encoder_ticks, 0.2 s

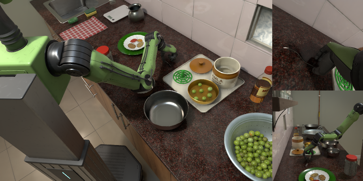R joints 20 29 80 -83 56, 538 -446 21, -3 6 -100, 47 -88 -7, 31, tips 15 23 124, 23 69 125, 6 69 125, -10 40 66. Torso joints 769. Base. Camera -431 -501 894, 63 19 -76, 13 -98 -15
2280,2377,2954,1108,2685,31,15,23,124,23,69,125,6,69,125,-10,40,66,769,0,0,2048

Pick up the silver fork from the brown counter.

2281,2378,2955,1107,2685,32,15,22,124,24,69,125,6,69,125,-10,40,65,769,0,0,2048
